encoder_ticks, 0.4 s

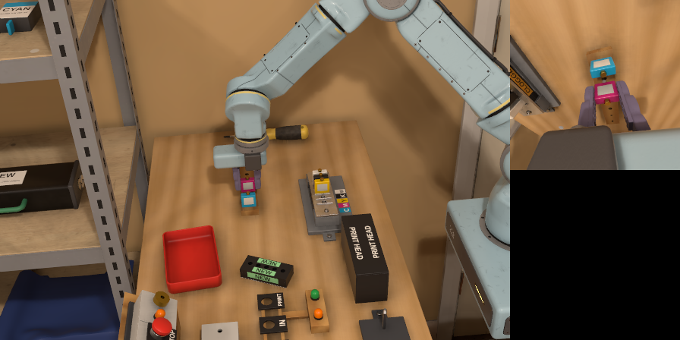R joints 31 41 28 96 -40 57 -98, 586 -117 914, 0 0 -100, 100 0 0, 28. Torso joints 495. Base. Camera 592 1047 1755, -1 -82 -57, -100 5 -7
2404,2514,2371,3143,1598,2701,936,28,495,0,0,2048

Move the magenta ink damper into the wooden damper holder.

2400,2528,2364,3148,1596,2679,950,0,495,0,0,2048
